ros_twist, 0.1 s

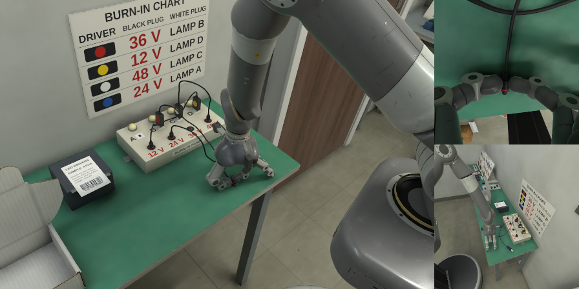R 475 -34 4, -1 -4 -100, -36 -93 5, 6, tips 0 -17 157, 30 112 167, 0 12 160, -30 112 167. Base. Camera 137 560 754, 42 -61 -67, -78 -62 8

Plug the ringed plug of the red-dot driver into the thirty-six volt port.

twist: {linear: {x: -0.001, y: 0.002, z: 0.031}, angular: {x: 0.00, y: 0.00, z: 0.00}}
gripper: {position: 0.000}
thumb: {thumb_x: 0.000, thumb_y: 0.000, thumb_z: 0.000}
index: {index_x: 0.000, index_y: 0.000, index_z: 0.000}
middle: {middle_x: 0.000, middle_y: 0.000, middle_z: 0.000}
ring: {ring_x: 0.000, ring_y: 0.000, ring_z: 0.000}
cmd_vel: {linear: {x: 0.000, y: 0.000}, angular: {z: 0.00}}
